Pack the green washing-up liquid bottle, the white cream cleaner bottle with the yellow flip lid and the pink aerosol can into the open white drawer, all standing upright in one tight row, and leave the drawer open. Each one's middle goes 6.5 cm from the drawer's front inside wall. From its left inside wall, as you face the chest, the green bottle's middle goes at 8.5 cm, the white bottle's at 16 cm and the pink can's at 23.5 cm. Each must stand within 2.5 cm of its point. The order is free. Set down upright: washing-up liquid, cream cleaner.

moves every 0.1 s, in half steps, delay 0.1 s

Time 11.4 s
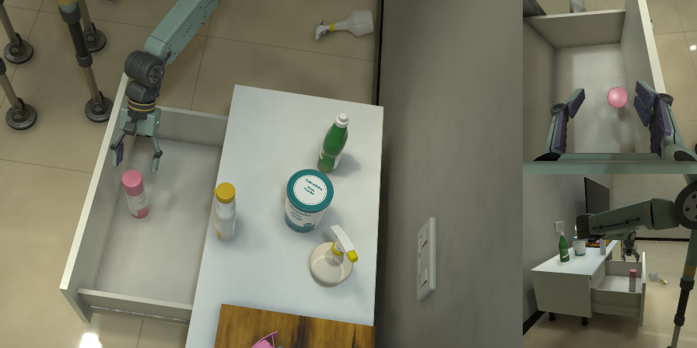C562 R448832430489584447402500521081e497763542

R562414478498488501500e510454509
R567422474498486501500
R574426469496486500500
R575428467496486500500
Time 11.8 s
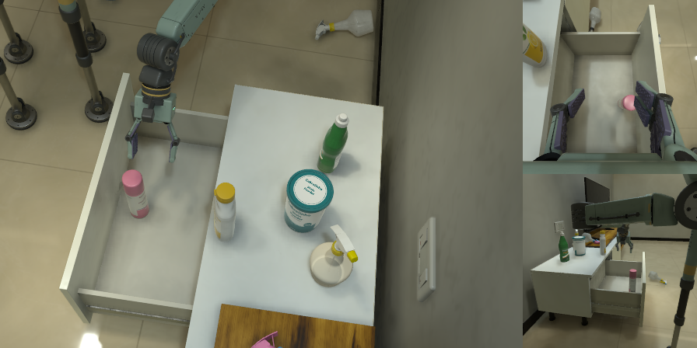C562 R462814425494583444401500511081e499754543

R577434466497484499500
R580436463496484500500
R577440457496486500500
R576444453498486501500
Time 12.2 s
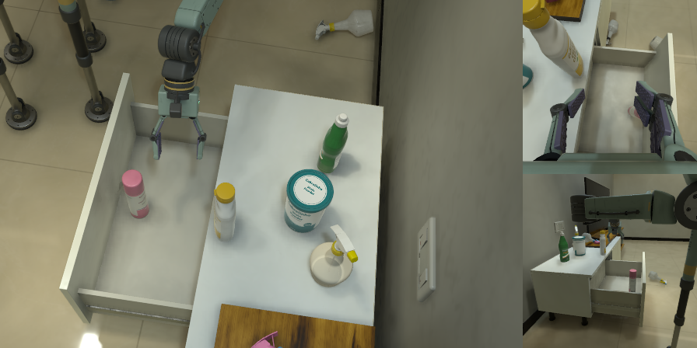C562 R477802419500582442400501501081e498749542

R575446447497488499500
R575450441496488500500
R566460436496490500500
R551470435497492499500
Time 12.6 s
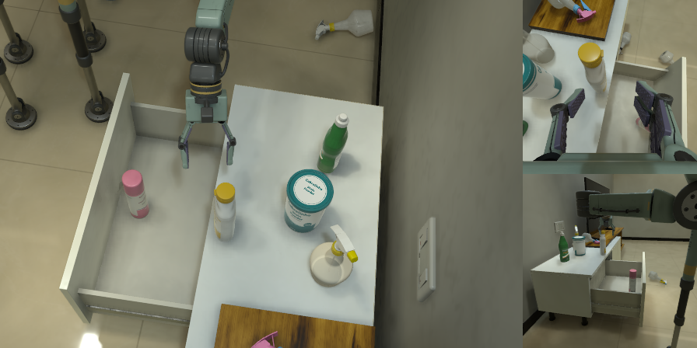C562 R495789406505580441400499491081e492745531

R534480447499494498500
R520490464499496498500
R508496484
hold
